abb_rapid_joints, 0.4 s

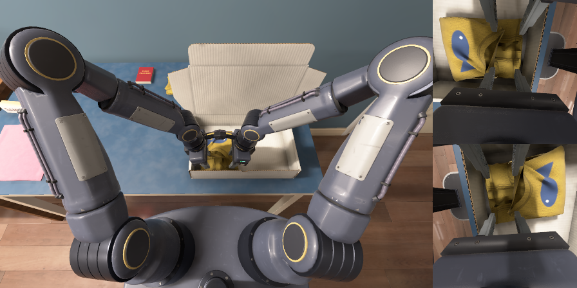R joints 7 45 27 122 -58 31 -23, 361 -58 57, 0 22 -97, 100 1 0, 42. L joints -3 45 19 121 -50 26 -25, 360 35 58, 0 -23 -97, -100 0 0, 42. Torso joints 520. Base. Head 0 60. Camera 39 0 737, 49 0 -87, 0 -100 0
T_ROB_R: MoveAbsJ [7.1,45.2,26.8,122.4,-58.2,30.7,-23.0], vmax, fine, tool0;
T_ROB_R: g_MoveTo 42.2;
T_ROB_L: MoveAbsJ [-3.5,45.0,18.6,121.2,-49.9,26.1,-25.4], vmax, fine, tool0;
T_ROB_L: g_MoveTo 42.3;
Set_torso [520.1];
Set_base [0.0,0.0,0.0];
Set_head [0.0,60.2];

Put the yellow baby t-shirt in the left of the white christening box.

T_ROB_R: MoveAbsJ [7.8,43.3,28.9,122.8,-55.8,32.4,-24.4], vmax, fine, tool0;
T_ROB_L: MoveAbsJ [-2.7,43.0,20.5,121.6,-48.1,27.9,-26.5], vmax, fine, tool0;
Set_base [0.0,-0.1,0.0];
